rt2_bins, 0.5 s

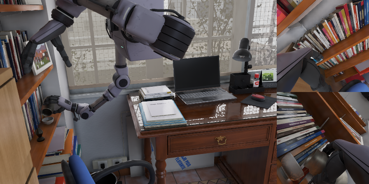R 481 -377 915, 93 -28 -23, 30 24 92, 66, tips 16 5 125, 24 85 126, 5 86 126, -14 87 122, -36 83 109. L 381 347 1328, 0 0 -100, -100 0 0, 96, tips 15 12 123, 26 -105 124, 5 -106 125, -16 -106 122, -40 -102 103. Base. Camera 320 1127 1490, -25 -91 -34, -96 29 -5

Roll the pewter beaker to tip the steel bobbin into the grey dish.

0 130 137 129 83 136 126 120 127 128 128 128 128 128 128 128 128 128 128 128 128 128 128 128 128 128 128 128 128 0 128 128 128 128 128 128 128 128 128 128 128 128 128 128 128 128 128 128
